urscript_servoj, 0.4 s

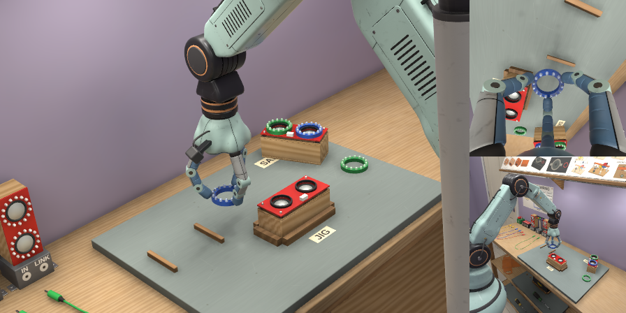R joints 2 29 96 1 47 10, 517 -21 973, 2 0 -100, 97 -23 1, 51, tips 0 -34 146, 29 16 146, -29 17 146. Torso joints 298. Base. Camera -293 697 1628, 65 -59 -48, -71 -70 -8
servoj([0.0427, 0.5130, 1.6817, 0.0127, 0.8222, 0.1812])
rq_move(163)
set_thumb([0.000, -0.034, 0.146])
set_index([0.029, 0.016, 0.146])
set_middle([-0.029, 0.017, 0.146])
set_torso([0.298])
set_base([0.000, 0.000, 0.0000])

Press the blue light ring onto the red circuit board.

servoj([0.2127, 0.4453, 1.7876, 0.0396, 0.7941, 0.0495])
rq_move(190)
set_thumb([0.000, -0.029, 0.145])
set_index([0.023, 0.013, 0.145])
set_middle([-0.022, 0.012, 0.144])
set_base([0.000, 0.000, 0.0001])
